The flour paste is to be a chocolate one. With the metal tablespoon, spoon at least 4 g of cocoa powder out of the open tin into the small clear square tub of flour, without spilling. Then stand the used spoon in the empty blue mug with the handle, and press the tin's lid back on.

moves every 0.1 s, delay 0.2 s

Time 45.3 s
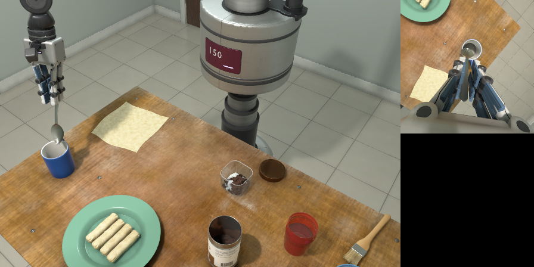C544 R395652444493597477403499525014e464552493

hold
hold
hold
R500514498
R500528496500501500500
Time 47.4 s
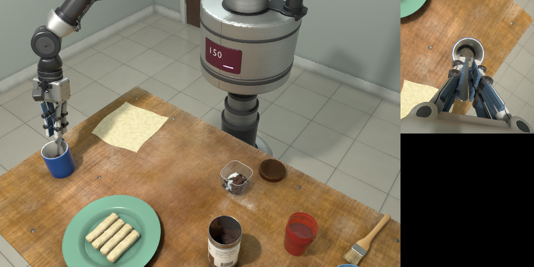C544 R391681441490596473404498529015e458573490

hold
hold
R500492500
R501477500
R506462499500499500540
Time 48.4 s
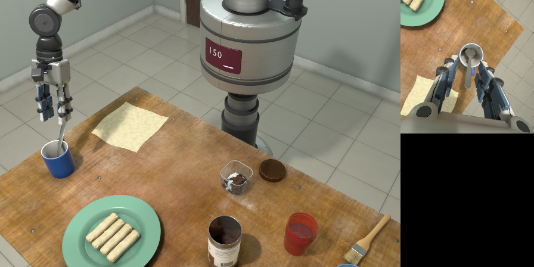C544 R400663440491595470403499525051e464552492

R561497496494489498538
R561497496494489498500
R562497496494489498500
R560496495494489498500
R562496496494488498500
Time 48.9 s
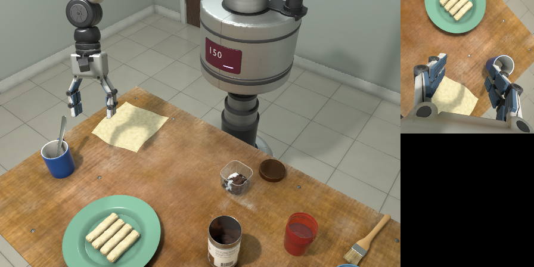C544 R430661438499591459400502507094e474537492

R561496495494488498500
R561497496494489498500
R560497495494489498500
R562497496494489498500
R561497495493488498500
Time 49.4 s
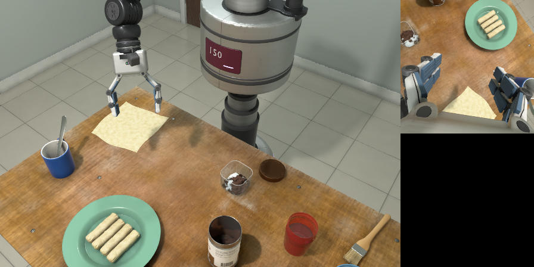C544 R460659436510587451401504488102e483529489

R561500496494489498500
R560503496494489498500
R561509497494489498500
R560515497494490498500
R557521498495491498500
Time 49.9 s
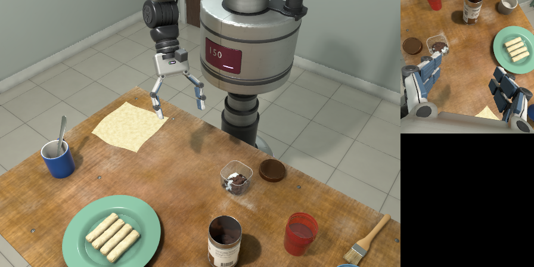C544 R487659434520582446404504471102e490527485

R554526498495491498500
R553530499495491498500
R552533499495492498500
R551534499496492499500
R551534499496492499500
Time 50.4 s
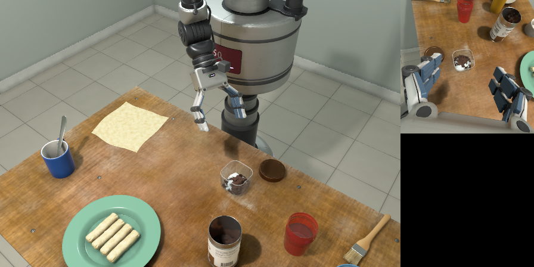C544 R518671433532576443411503454102e497542465

R551534499496492499500
R551534499495493498500
R547537498496494498500
R539542495497495499500
R527541493498496499500
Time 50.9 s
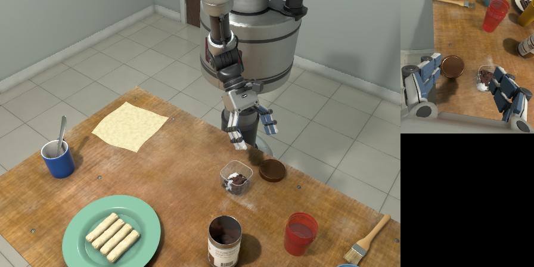C544 R543688433540571442418500443102e513565448

R515533493
R505520495
hold
R500502499
hold
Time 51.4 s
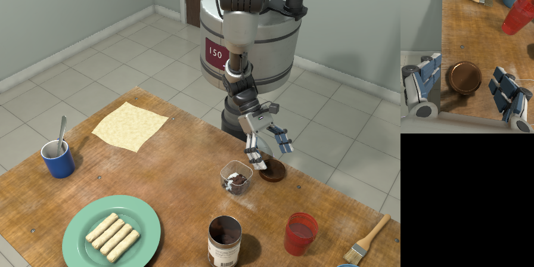C544 R553704430543569442420500440102e521580444

R500500500
R501501499
R502507495
R503513491
R503516493
R502515496
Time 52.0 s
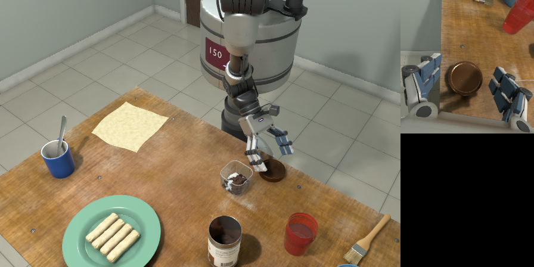C544 R553705429543569442420500440102e522582444

R501509500
R500504500
hold
R500500500500500500460
R500500501500500500460
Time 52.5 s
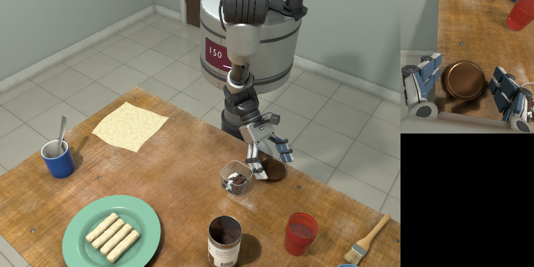C544 R554710427543569442420500440102e523586444

R500500500500500500460
R500500500500500500460
R500500500500500500460
R500500500500500500490
R500500500500500500490
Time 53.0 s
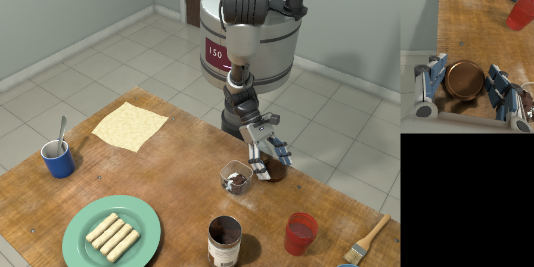C544 R554710427543569442420500440084e523586444

R500500500500500500490
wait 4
R498484499499502500500
R496467497497505499500
R495450496496507498500
R495444496495508497500
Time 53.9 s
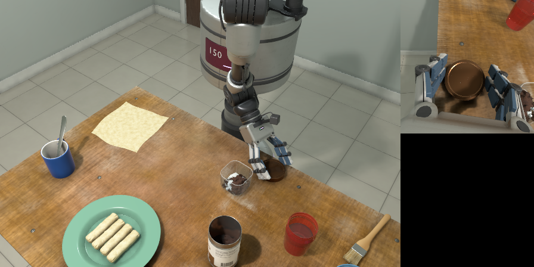C544 R554709427543569442420500441083e523585444

R493441493494509497500
R490442491493509497500
R481448483493509497500
R472458474493510497500
R464474465493509497500
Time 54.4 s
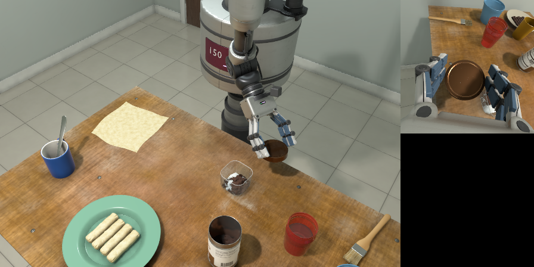C544 R550679424536561429411498454083e523559448

R460488461494509498500
R458498459494508498500
R457501459495508498500
R457503459495507498500
R457503458495507498500
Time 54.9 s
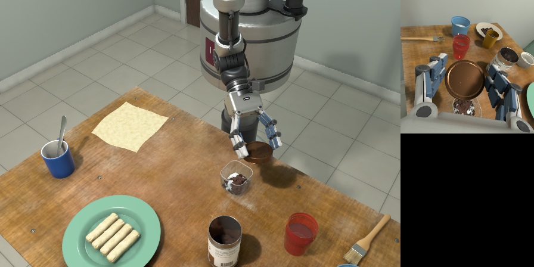C544 R531670406527551419405498467083e511556452

R459503460495507498500
R460503462496507499500
R470502471497506499500
R480501480498504499500
R491501490
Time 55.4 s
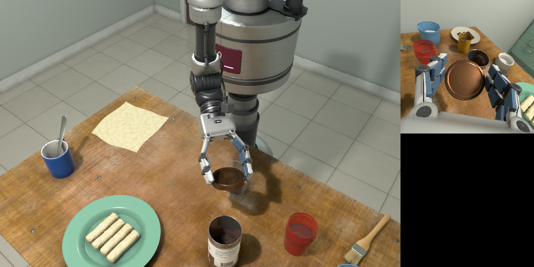C544 R512671388520544413403500477083e503561453

R496500496
R499500500500501500500
hold
hold
hold
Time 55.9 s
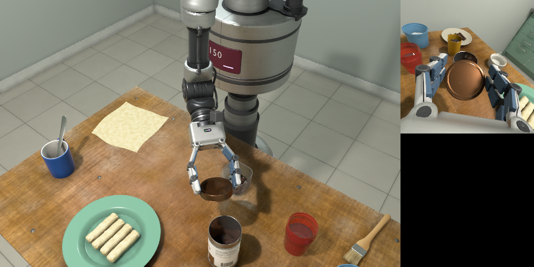C544 R507672382517543411402500481083e502564453

R504504486
R507508471
R509511461
R508512461500500501500
R507509469
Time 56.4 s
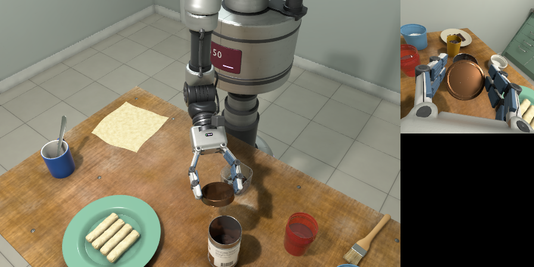C544 R508673377517542411402500481083e504566451

R505507477
R504504485
R502503489
R501503493
R501503495
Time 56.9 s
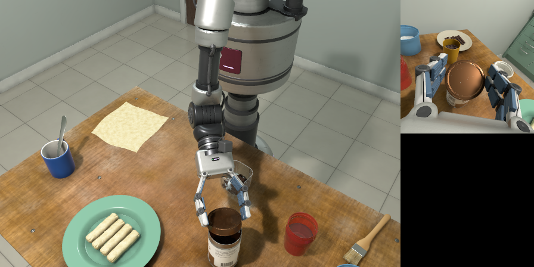C544 R511677362517542411402499481083e509574448

R501503496501500500500
R501503496503500500500
R501503495507500501500
R501501494512500502500
R501500494516500503500
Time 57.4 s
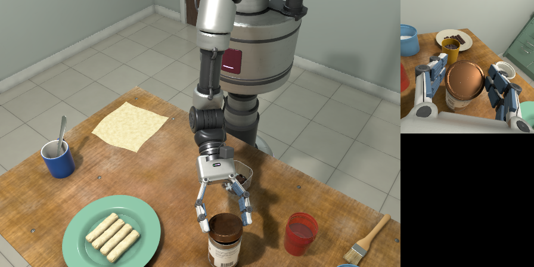C544 R512679360517545412402500481083e511574447

R501500495517500503500
R501502496514500503500
R501505497511500503500
R500507498507500502500
R499508498
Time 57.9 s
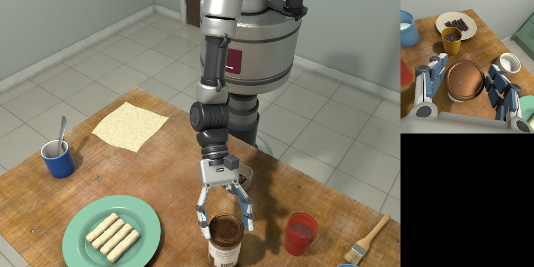C544 R512680357514566426402500481083e514568447

R500507500501500500500
hold
hold
hold
hold
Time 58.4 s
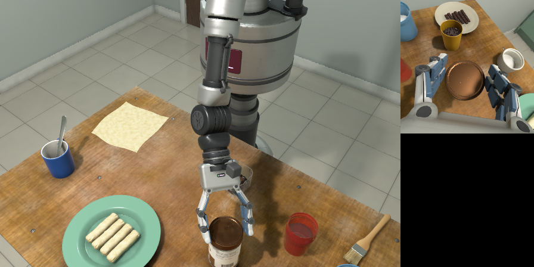C544 R512682357514569429402500481083e515570447

R500501500500500500513
hold
hold
hold
hold
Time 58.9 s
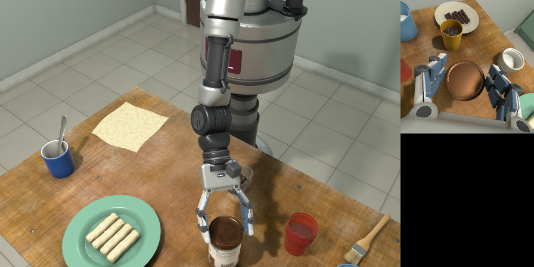C544 R512682357513569429402500481090e515570447

R500495501
R500488502
R500483502
R500485502501500500467
R500491501
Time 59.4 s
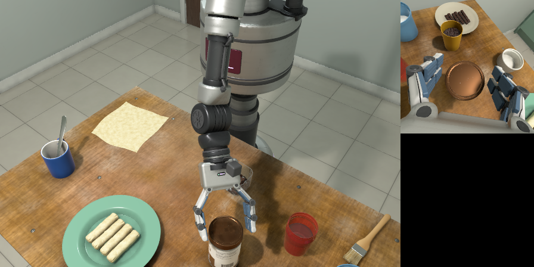C544 R512679357513569429402500481097e515566448

R501495500
hold
R500500500
R500504500
R500508500
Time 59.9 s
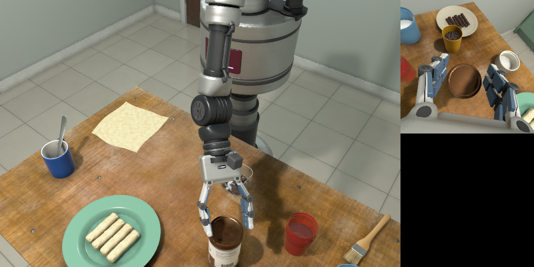C544 R512676358513570430402500481070e515564448

R500511500
R500511499
R500515500500500500500
R500519500
R500519500
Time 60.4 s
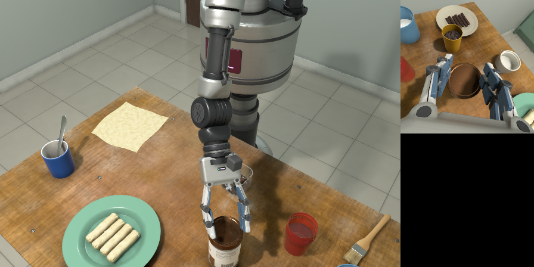C544 R512678358514569429402500481064e515566448

hold
R500514500
R500508500502500501529
R500503500
R500498500
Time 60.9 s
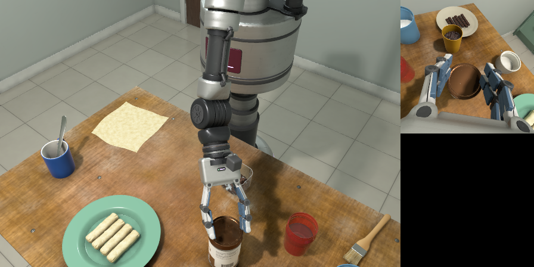C544 R512678358514568428402500481066e515566448

R500495501
R500494500
hold
hold
R500505499
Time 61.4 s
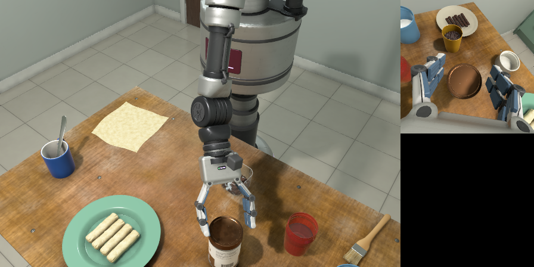C544 R512677358513569429402499481096e515564448

R500511499
R500515498
R499513498
R499509499
hold
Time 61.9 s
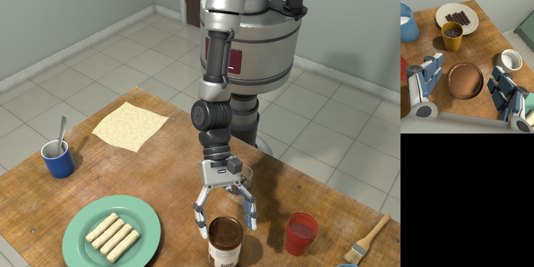C544 R512681357513569429402499481096e515569447

hold
R500500500500501500460
R500500500500501500460
R501500500500500500460
R500500500500500500460
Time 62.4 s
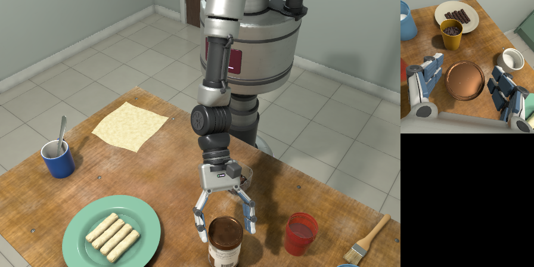C544 R512682357513569429402499481095e515570447

R500500500500500500460
R500500500500500500490
R500500500500500500490
R500499500500500500490
R500498500
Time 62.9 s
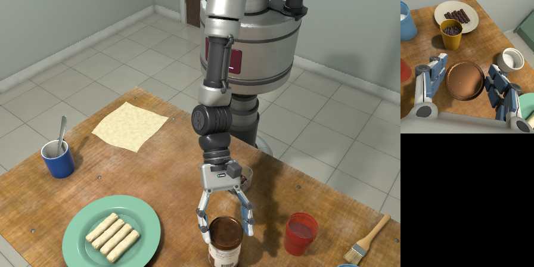C544 R512682357513569429402499481083e515570447

R500496500
R500495500
R500496500
hold
R500499500
R500499500
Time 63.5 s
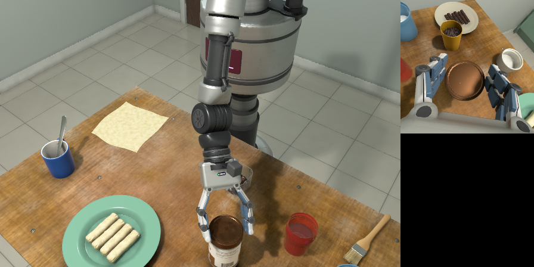C544 R512681357513569429402499481083e515568447

hold
R500500500
R500502500
R500504500
R500504500
R500502500500500500521
hold
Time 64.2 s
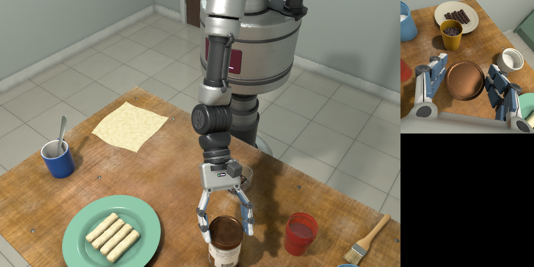C544 R512682357513569429402499481083e515570447

hold
hold
R500501500
hold
R500496501
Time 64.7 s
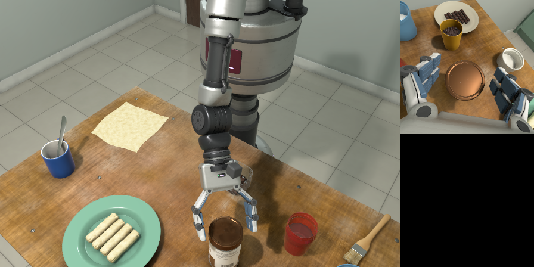C544 R512682357513569429402499481104e515570447

R499483504
R498467509
R497454515
R496450521
R495450524
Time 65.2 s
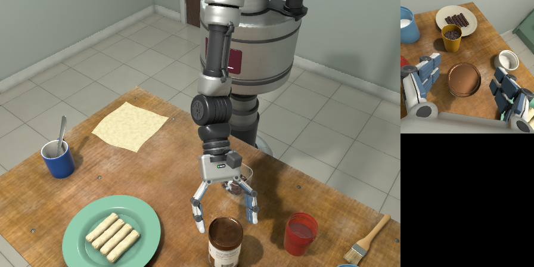C544 R512671360513569429402499481104e515559450

R496455524
R497467519
R498479513
R499491506
hold
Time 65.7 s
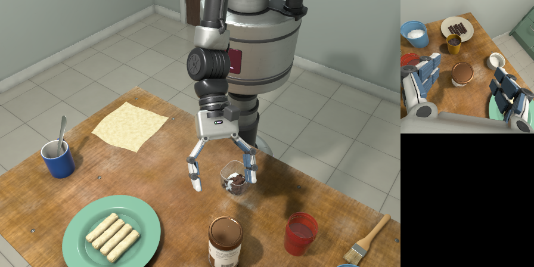C544 R510652370513569429402499481104e515540460

hold
hold
hold
hold
hold
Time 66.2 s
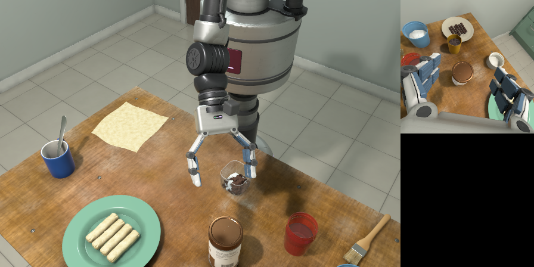C544 R510651370513569429402499481104e515539460

hold
hold
hold
hold
hold
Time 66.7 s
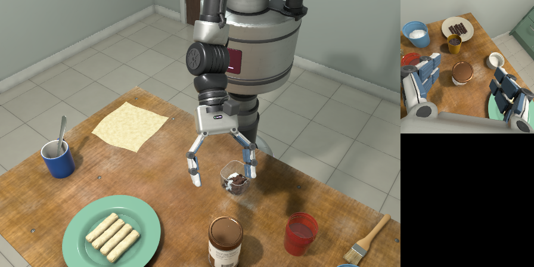C544 R510651370513569429402499481104e515539460

done
